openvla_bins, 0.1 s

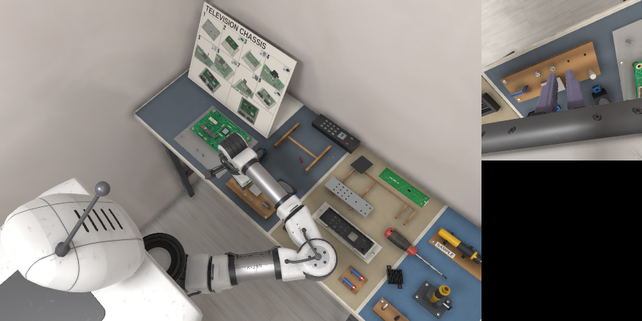R 2 73 1358, 10 48 87, -57 -69 45, 14. Base. Camera 1282, -10 -48 -87

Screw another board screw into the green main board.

130 132 131 128 125 121 32 128 128 128
